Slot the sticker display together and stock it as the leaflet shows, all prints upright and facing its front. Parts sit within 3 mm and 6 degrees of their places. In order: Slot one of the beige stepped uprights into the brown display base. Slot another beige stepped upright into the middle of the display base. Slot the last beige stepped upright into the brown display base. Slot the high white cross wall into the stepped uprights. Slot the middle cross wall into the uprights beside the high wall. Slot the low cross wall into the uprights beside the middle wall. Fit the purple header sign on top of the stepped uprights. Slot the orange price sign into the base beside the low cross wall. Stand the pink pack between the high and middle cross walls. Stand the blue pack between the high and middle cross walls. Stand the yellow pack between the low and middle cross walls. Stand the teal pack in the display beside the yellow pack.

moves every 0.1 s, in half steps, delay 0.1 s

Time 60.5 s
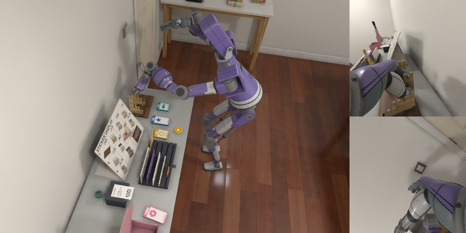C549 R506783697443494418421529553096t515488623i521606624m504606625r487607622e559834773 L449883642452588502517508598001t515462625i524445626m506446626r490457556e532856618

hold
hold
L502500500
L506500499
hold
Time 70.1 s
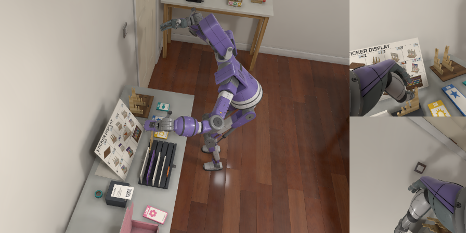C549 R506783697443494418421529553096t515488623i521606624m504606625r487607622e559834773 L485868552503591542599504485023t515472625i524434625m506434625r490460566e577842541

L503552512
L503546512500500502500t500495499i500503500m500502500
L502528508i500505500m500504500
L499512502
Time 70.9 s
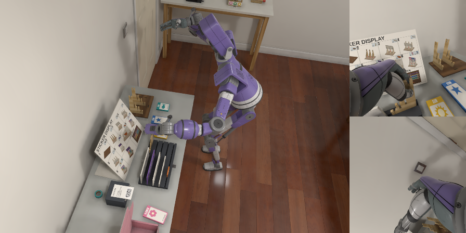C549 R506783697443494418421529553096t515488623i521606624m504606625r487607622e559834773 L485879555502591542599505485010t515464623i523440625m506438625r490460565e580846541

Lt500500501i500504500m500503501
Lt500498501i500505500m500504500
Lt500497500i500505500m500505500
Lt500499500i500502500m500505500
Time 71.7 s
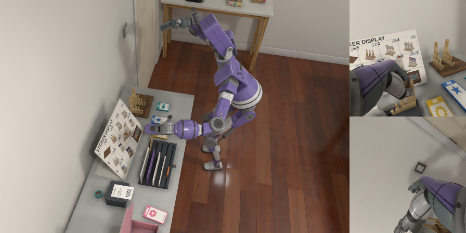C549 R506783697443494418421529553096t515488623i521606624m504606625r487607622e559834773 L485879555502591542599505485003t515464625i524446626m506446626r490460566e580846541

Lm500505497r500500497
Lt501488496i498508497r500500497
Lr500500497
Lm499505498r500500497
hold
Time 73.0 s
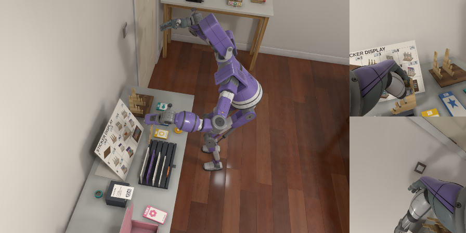C549 R506783697443494418421529553096t515488623i521606624m504606625r487607622e559834773 L483864565497591541600505494001t515462624i524447626m506445625r490458556e581840539

L488426590499476502500
L488426592499476502500
L488428590499476502500
L488428590498478500500
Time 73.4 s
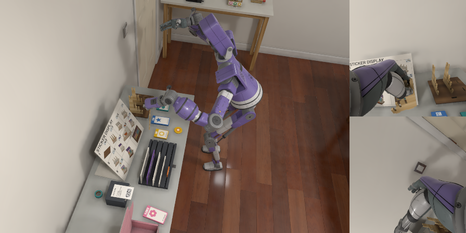C549 R506783697443494418421529553096t515488623i521606624m504606625r487607622e559834773 L480849583489592538599507511001t515462624i524447626m506445625r490457556e573839542

L488428590498478500500
L487428588499476502500
L486428590499476502500
L486434590499476502500e417456573
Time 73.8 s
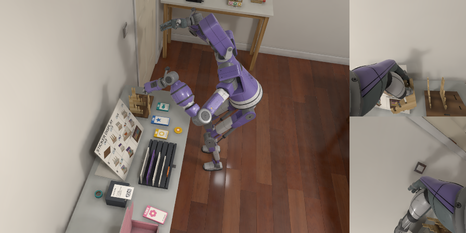C549 R506783697443494418421529553096t515488623i521606624m504606625r487607622e559834773 L477834601482592534596508528001t515462624i524447626m506445625r490457556e556836551

L483440597499474502500e420450582
L476460599499472502500e426456591
L468482603499472502500e434468599
L461514599500470502500e447486598
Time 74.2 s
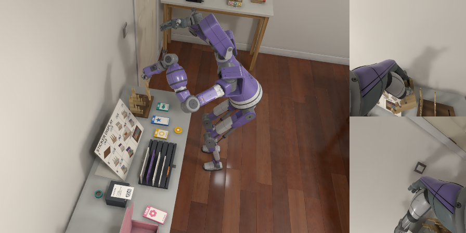C549 R506783697443494418421529553096t515488623i521606624m504606625r487607622e559834773 L473822621475592529589510545001t515462624i524447626m506445625r490457556e539827568

L456540596501470504500e456500596
L455564582501470504500
L459572572503470503500
L463584567503466503500
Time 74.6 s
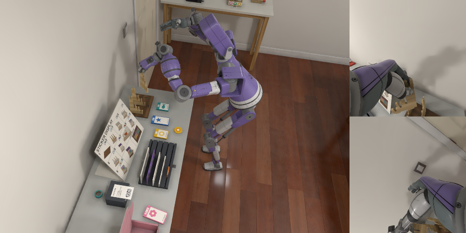C549 R506784697443494418421529553096t515488623i521606624m504606625r487607622e559834773 L464829640467592523577511563001t515462624i524447626m506445625r490457556e530827588

L469590564504462501500e486520584
L473596556504456501500e491514585
L477598547504452501500e496520592
L482606542506448500500e503528602
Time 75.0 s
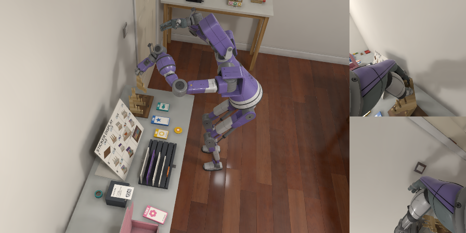C549 R506783697443494418421529553096t515488623i521606624m504606625r487607622e559834773 L456847653461591516556510582001t515462624i524447626m506445625r490457556e526831605

L487602538506448500500e510516605
L491588531506454499500e514500596
L495568522504464499500e515492585
L497538511502478500500e512490555
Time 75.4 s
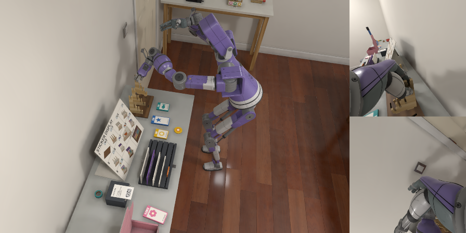C549 R506784697443494418421529553096t515488623i521606624m504606625r487607622e559834773 L453868661458591504524506597001t515462624i524447626m506445625r490457556e528835626

L499514502502490500500e506492523
Le500496502
L500500498
hold
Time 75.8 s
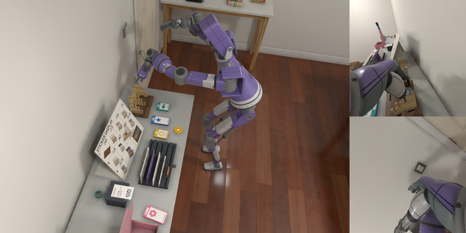C549 R506783697443494418421529553096t515488623i521606624m504606625r487607622e559834773 L453873662458591501513505599001t515462624i524447626m506445625r490457556e529833634

Li498508497
L500502500
L500514500500494500500
L500524500502490500500e506496523
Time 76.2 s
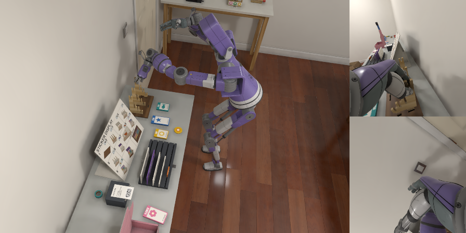C549 R506783697443494418421529553096t515488623i521606624m504606625r487607622e559834773 L452874662458591501514505599001t515462624i524447626m506445625r490457556e529833634

L500518502502492500500
L498504500
hold
hold
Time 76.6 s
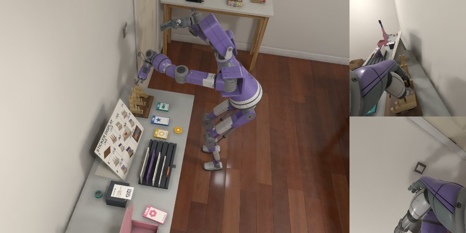C549 R506783697443494418421529553096t515488623i521606624m504606625r487607622e559834773 L452877662458591500508504600001t515462624i524447626m506445625r490457556e530833637

hold
L500500500500498500500
L500500500501498498500
L500500500501498498500
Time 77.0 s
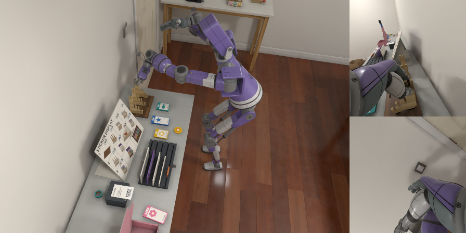C549 R506783697443494418421529553096t515488623i521606624m504606625r487607622e559834773 L452877662458591500508504600001t515462624i524447626m506445625r490457556e530833638

L500500500
hold
hold
hold
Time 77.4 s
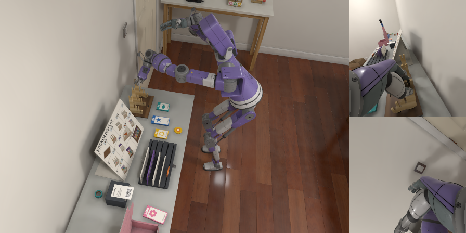C549 R506783697443494418421529553096t515488623i521606624m504606625r487607622e559834773 L452877662459591500507503600001t515462624i524447626m506445625r490457556e531832639

L500504500
L500508500
L500510500t503489496i498509496m500504498
L500510500
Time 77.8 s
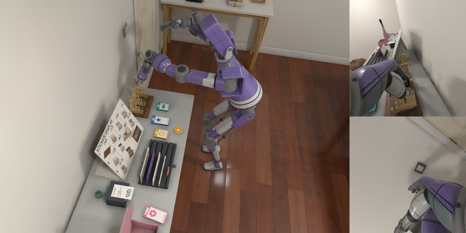C549 R506783697443494418421529553096t515488623i521606624m504606625r487607622e559834773 L452878662459591500507503600001t515462624i524447626m506445625r490457556e531833639

L500510500
L500506500
L500504500
hold
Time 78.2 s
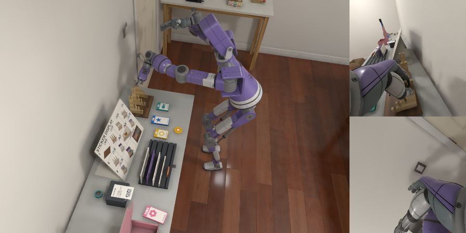C549 R506783697443494418421529553096t515488623i521606624m504606625r487607622e559834773 L452880662459591500507503600002t516463624i524448625m506446625r490457556e531834639

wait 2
Lt501494498i499504498m500502499
L500498500t500499500i500501500m500501500
Lt500501500i500499500m500499500
Lt500501500i500498500m500498500
Lt500502500i500498500m500497500
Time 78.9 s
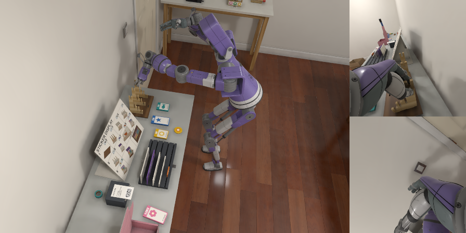C549 R506783697443494418421529553096t515488623i521606624m504606625r487607622e559834773 L452880662459591500507503600004t515465625i525447625m507445625r490457556e531834639

Lt500502500i500497500m500497500
Lt500508500i500490500m500492500r500501504
L500496500t500506500i499490500m500492500r500502506
L506478499t500504500r500503507
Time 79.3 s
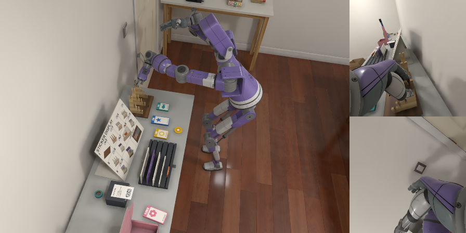C549 R506783697443494418421529553096t515488623i521606624m504606625r487607622e559834773 L452880662459591500507503600012t515468625i525442625m507440625r490458557e531834639

L510458499r500501505
L514446498r500500504e487466472
L515446500e490464478
L514450498r500500502e493464479
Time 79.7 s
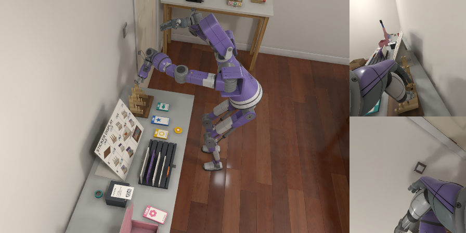C549 R506783697443494418421529553096t515488623i521606624m504606625r487607622e559834773 L454872662459591500507503600023t515472625i524435625m507435625r490460564e529830635

L510458499e497466486
L506474499
L504488501
hold
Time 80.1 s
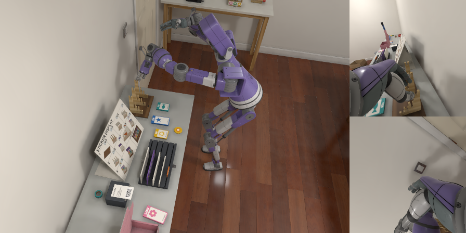C549 R506783697443494418420529553096t515488623i521606624m504606625r487607622e559834773 L456864662459591500507503600023t515472625i524435625m507435625r490460566e528824632

hold
hold
L500472500
L500442500
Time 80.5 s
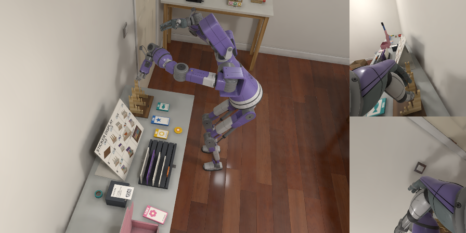C549 R506783697443494418421529553096t515488623i521606624m504606625r487607622e559834773 L457863662459591500507503600023t515472625i524435625m507435625r490460566e528823632

L500418500e506448507
L500410500e511440510
L500404500e513438517
L500408500e518446522
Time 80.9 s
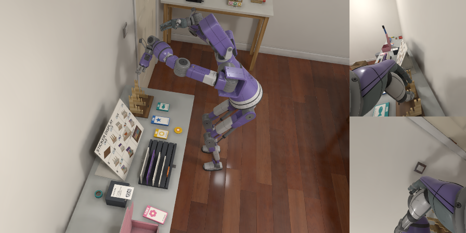C549 R506783697443494418421529553096t515488623i521606624m504606625r487607622e559834773 L457846662459591500507503600023t515472625i524435625m507435625r490460566e529814633

L500424500
L500442500
L500466500
hold
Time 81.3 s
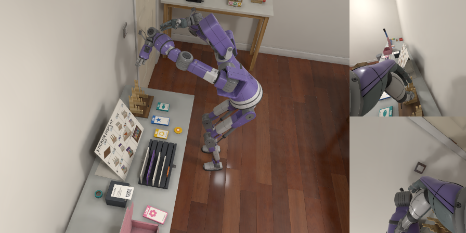C549 R506783697443494418421529553096t515488623i521606624m504606625r487607622e559834773 L457831662460591500507503600023t515472625i524435625m507435625r490460566e532805638

hold
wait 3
B501501501
B502502503
B503503505
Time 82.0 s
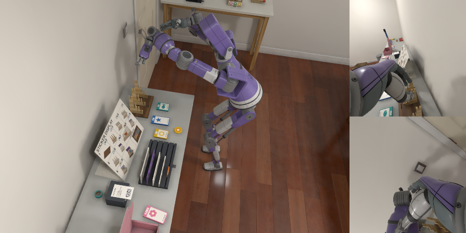C549 R506783697443494418420529553096t515488623i521606624m504606625r487607622e559834773 L457831662459591500507503600023t515472625i524435625m507435625r490460566e533804639

B505504507
B506504509
B507505511
B507506511
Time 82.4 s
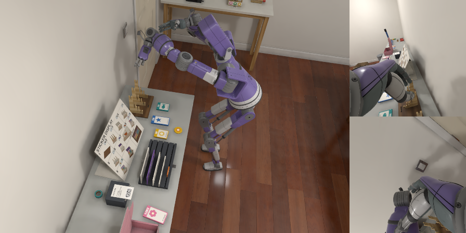C549 R503783693445494417419529552096t515488623i521606624m504606625r487607622e555834770 L455831657459591499505503600023t515472625i524435625m507435625r490460566e531804636

B508507512
B508507512
B508507512
B508506511
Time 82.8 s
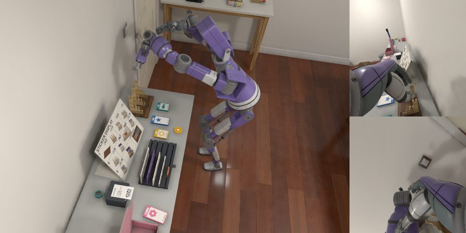C549 R499783686448494415418529549096t515488623i521606624m504606625r487607622e548834765 L452831649459591498502503600023t515472625i524435625m507435625r490460566e529804630

B507505510
B506505509
B505504508
B504503506
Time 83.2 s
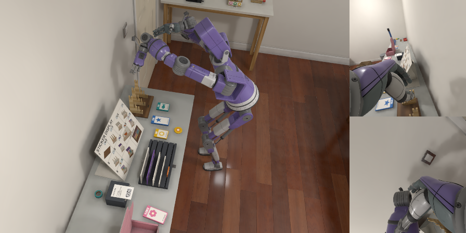C549 R495784680450494414416529546096t515488623i521606624m504606625r487607622e542834760 L449831641460591497499503600023t515472625i524435625m507435625r490460566e527804625

hold
hold
hold
hold
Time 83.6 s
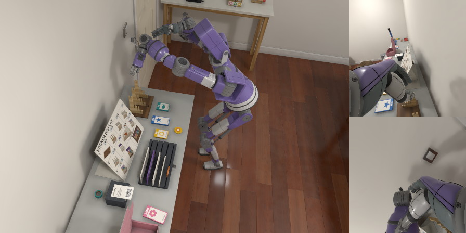C549 R494784678451494413416529545096t515488623i521606624m504606625r487607622e540834759 L448831638460591496498503600023t515472625i524435625m507435625r490460566e527804623

hold
hold
hold
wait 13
L504508476498510499500t500498500i500501500m500501500
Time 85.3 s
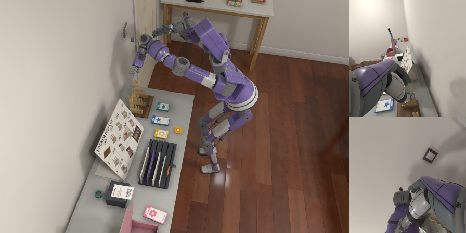C549 R494783678451494413416529545096t515488623i521606624m504606625r487607622e540834759 L449831639460591496498503600023t515472625i524435625m507435625r490460566e527804623

L511520452498520499500e479492384
L515528428497526497500t500499500e489486358
L521536410495532495500e503486351
L522542401492538494500e516502345
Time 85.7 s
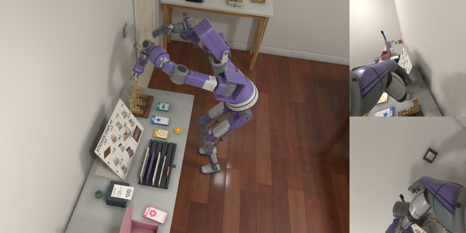C549 R494784678451494413416529545096t515488623i521606624m504606625r487607622e540834759 L451835628460592500512506599020t515471625i524436625m507435625r490460566e524803604

L525544395492542492500e531510346
L525544397494542491500e541518360
L525542397494542493500e554522364
L525544397494542493500e563530375
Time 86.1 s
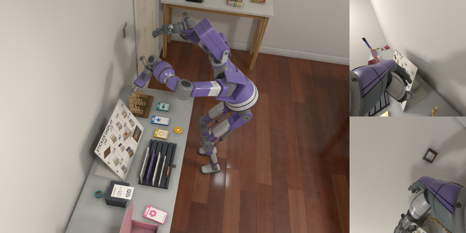C549 R494783678451494413416529545096t515488623i521606624m504606625r487607622e540834759 L456844607465594506541510591020t515471625i524436625m507435625r490460566e530805572

L523544397492542494500e568536388
L523542397492542494500e579536395
L523542395493542496500e586532406
L522542393495542495500e587530420
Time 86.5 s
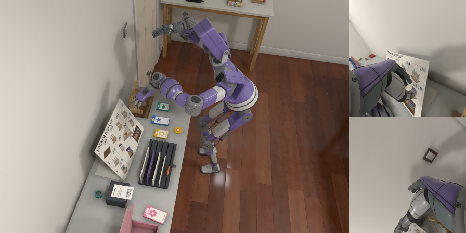C549 R494783678451494413416529545096t515488623i521606624m504606625r487607622e540834759 L462853585472595510567512573020t515471625i524436625m507435625r490460566e545812549

L523544395494542493500e586528433
L523544397492540494500e581526446
L523542397493540496500e577524456
L521542398493542496500e570520466
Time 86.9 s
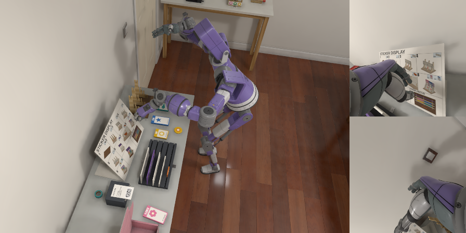C549 R494783678451494413416529545096t515488623i521606624m504606625r487607622e540834759 L467863564479597513586512550020t515471625i524436625m507435625r490460566e563817534

L523544395493542496500
L521542398493542496500
L523544397492542494500
L523542395492544494500
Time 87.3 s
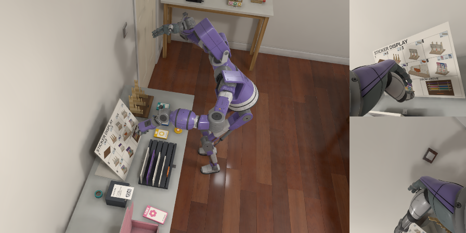C549 R494783678451494413416529545096t515488623i521606624m504606625r487607622e540834759 L473872543487598513597510522020t515471625i524436625m507435625r490460566e576822529

L523542395493544496500
L521542406493540496500
L517534421493534496500
L512524443493526498500
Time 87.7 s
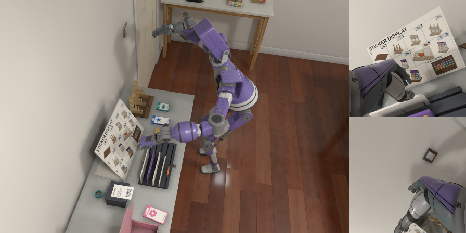C549 R494783678451494413416529546096t515488623i521606624m504606625r487607622e540834759 L478880521495599511600506493020t515471625i524436625m507435625r490460566e577825528

L507512469496514499500
hold
hold
hold
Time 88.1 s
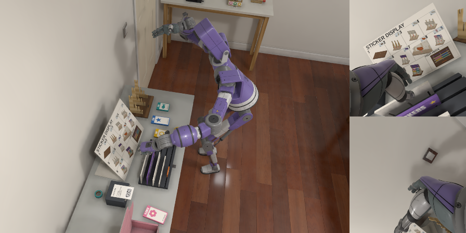C549 R494783678451494413416529546096t515488623i521606624m504606625r487607622e540834759 L479883516496599510599505484020t515471625i524436625m507435625r490460566e573828529

hold
L498518500
L498536500
L499544502
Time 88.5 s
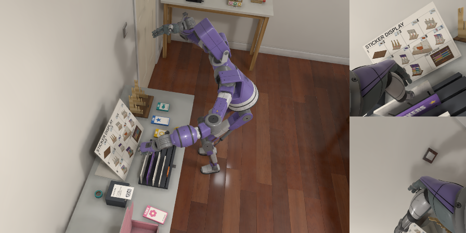C549 R494783678451494413416529545096t515488623i521606624m504606625r487607622e540834759 L479885516496599509599505484020t515471625i524436625m507435625r490460566e573828530

L497534503t500496500i500502500m500503500e490508502
L499522502t500496499i500501500m500501500e494504501
L500510500t500492498i499503499m500503499r500500498e498500500
L502504500500502500500t500499500i500501500m500501500r501500500
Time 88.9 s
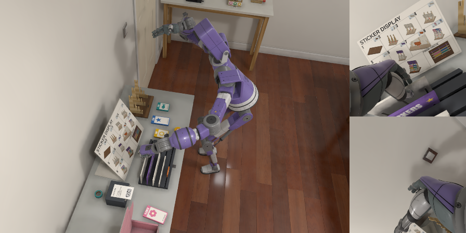C549 R494783678451494413416529546096t515488623i521606624m504606625r487607622e540834759 L479891516496599509599505484015t515467624i524437625m507437625r490460566e571830530

L500500500t500497499i500502499m500502499r500500499
Lt500494498i500503499m499503499r500500498
Lt500499501i500503501m500504501r500500501
Lt500500501m500503501
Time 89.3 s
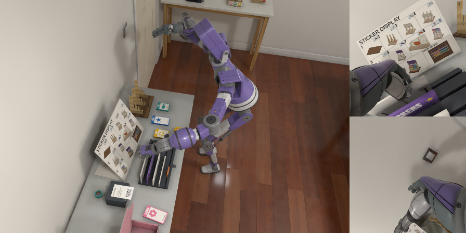C549 R494783678451494413416529545096t515488623i521606624m504606625r487607622e540834759 L479892516496599509598505483007t515462623i523440624m506440624r490460564e571830530

Lt500500502i500503501m500504501r500500502
Lt500497501i500506500m500505500
Lt500496500i500506500m500505500
Lt500500499i500507499m500500499
